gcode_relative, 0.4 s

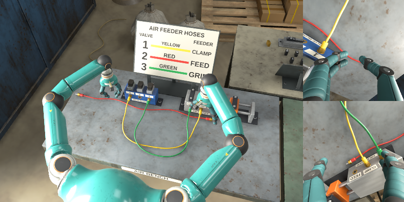R 616 -233 99, 1 0 -100, 47 89 1, 126, tips 0 -74 146, 12 74 146, -12 73 147. L 608 265 89, -1 -1 -100, -57 82 -1, 26, tips 0 22 146, 12 -21 147, -12 -21 147. Base. Camera -278 -295 1246, 60 23 -77, 31 -95 -4

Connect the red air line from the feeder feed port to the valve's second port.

T1 G91 G1 X-19.1 Y-14.3 Z2.9 A0.0 B0.6 C-22.0 S126.1
T2 G91 G1 X-1.1 Y78.4 Z-2.8 A0.3 B-0.2 C22.3 S26.1
